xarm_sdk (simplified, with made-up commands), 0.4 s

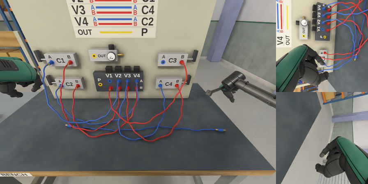R 665 -518 107, -7 -61 -79, 99 -11 1, 11, tips 15 29 124, 15 65 126, 7 44 74, -10 41 66, -22 39 59. L 434 341 303, 36 49 -79, -80 59 0, 10, tips 15 -29 124, 15 -65 125, 6 -44 74, -10 -40 66, -21 -39 60. Base. Head 0 28. Camera 135 0 496, 84 0 -55, 0 -100 0
right.set_servo_cartesian([665.4, -518.3, 107.3, 179.5, 37.9, 83.1])
right.set_gripper_position(93)
right.move_thumb(14.7, 28.8, 124.4)
right.move_index(14.9, 64.9, 125.8)
right.move_middle(6.7, 43.9, 73.7)
right.move_ring(-9.7, 40.6, 65.6)
right.move_little(-21.5, 38.8, 59.2)
left.set_servo_cartesian([434.2, 340.9, 303.2, -180.0, 37.7, -126.4])
left.set_gripper_position(91)
left.move_thumb(15.1, -29.0, 124.4)
left.move_index(15.3, -65.1, 125.4)
left.move_middle(6.3, -43.5, 74.3)
left.move_ring(-9.9, -39.8, 66.2)
left.move_little(-21.0, -38.6, 59.8)
base.move(0.0, 0.0, 0.0)
head.move(0.1, 27.6)

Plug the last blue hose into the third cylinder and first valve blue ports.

right.set_servo_cartesian([664.6, -518.4, 107.7, 179.4, 37.9, 83.0])
right.set_gripper_position(94)
right.move_thumb(15.1, 28.0, 124.3)
right.move_index(14.7, 65.0, 125.8)
right.move_middle(6.6, 44.0, 73.5)
right.move_ring(-9.7, 40.8, 65.4)
right.move_little(-21.0, 38.8, 58.6)
left.set_servo_cartesian([433.2, 340.9, 303.5, -179.9, 37.8, -126.4])
left.move_thumb(14.9, -28.3, 124.2)
left.move_index(14.5, -65.1, 125.3)
left.move_middle(6.3, -43.6, 74.5)
left.move_little(-20.7, -38.6, 59.8)
base.move(-72.2, 55.7, -0.1)
